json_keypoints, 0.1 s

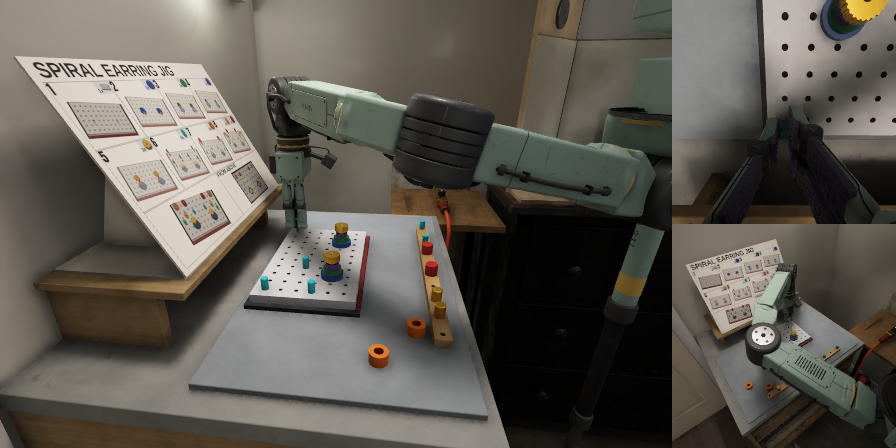R 789 -115 62, 0 0 -100, -1 100 0, 9. Base. Camera 601 588 345, 14 -91 -38, -99 -14 -1
{"arm": {"points": [789.6, -114.4, 181.7, 789.5, -128.8, 61.7, 789.3, -100.2, 61.7]}, "base": [0.0, 0.0, 0.000]}

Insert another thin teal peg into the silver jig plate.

{"arm": {"points": [789.7, -114.4, 175.7, 789.5, -124.4, 55.7, 789.4, -104.4, 55.7]}, "base": [-0.1, 0.2, 0.000]}
